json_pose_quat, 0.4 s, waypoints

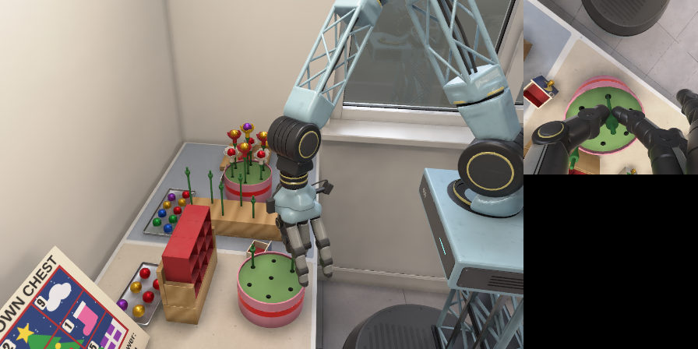R 499 157 151, -6 9 -99, -56 82 10, 0, tips 0 -13 175, 30 95 176, 0 10 178, -30 95 176. Base. Camera 473 820 786, 13 -83 -54, -99 -16 0
{"arm": {"position": [0.499, 0.157, 0.151], "rotation": [0.014, 0.296, -0.954, -0.050], "gripper": 0.000, "thumb": [0.000, -0.013, 0.175], "index": [0.030, 0.095, 0.176], "middle": [0.000, 0.010, 0.178], "ring": [-0.030, 0.095, 0.176]}, "base": [0.000, 0.000, 0.000]}

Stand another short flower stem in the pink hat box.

{"arm": {"position": [0.500, 0.158, 0.125], "rotation": [0.013, 0.297, -0.954, -0.049], "thumb": [0.000, -0.010, 0.174], "middle": [0.000, 0.004, 0.176], "ring": [-0.030, 0.095, 0.177]}}
